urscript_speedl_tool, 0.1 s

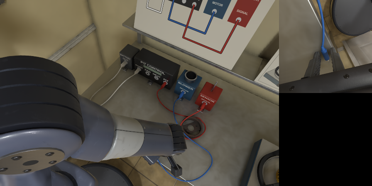R 35 656 176, -17 97 15, -67 0 -74, 25. Base. Camera 671, -1 84 54, 100 1 0

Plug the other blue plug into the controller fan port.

speedl(in_tool([0.003, -0.005, -0.006, 0.00, 0.00, 0.00]), a=5)
rq_move(255)
set_base([0.000, 0.000, 0.00])
